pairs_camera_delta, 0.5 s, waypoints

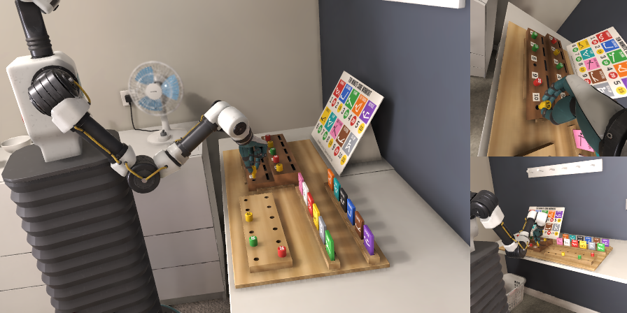R 57 35 1390, 14 91 38, 44 -40 80, 13, tips 14 31 124, 24 59 125, 6 61 125, -10 43 56, -22 41 51. Base. Camera 1574, -12 -91 -39

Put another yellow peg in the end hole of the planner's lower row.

position x=+2 y=+14 z=+6 rotation rx=+0.4 ry=-0.3 rz=+0.6 grip=-13 thumb thumb_x=+2 thumb_y=+10 thumb_z=-3 index index_x=-1 index_y=-5 index_z=-2 middle middle_x=+0 middle_y=-6 middle_z=-2 ring ring_x=+0 ring_y=+0 ring_z=+0 little little_x=+0 little_y=+0 little_z=+0 | base forward=+0 left=+0 turn_left=+0.0
